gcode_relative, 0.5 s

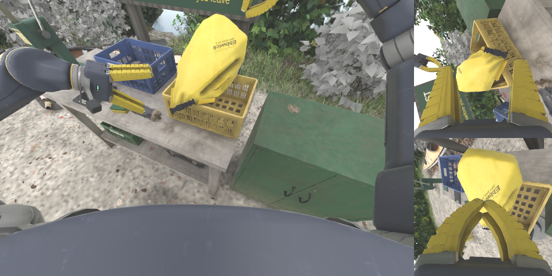R 748 -118 1318, 35 56 -75, -29 -70 -66, 0. L 461 206 1183, 32 -82 -48, -18 45 -88, 110. Camera 91 2 1473, 56 2 -83, 3 -100 0

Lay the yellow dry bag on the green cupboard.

T1 G91 G1 X85.9 Y-11.8 Z-18.2 A9.3 B-1.8 C-7.5 S0.0
T2 G91 G1 X5.5 Y15.5 Z-78.4 A-13.1 B-3.5 C2.6 S110.1
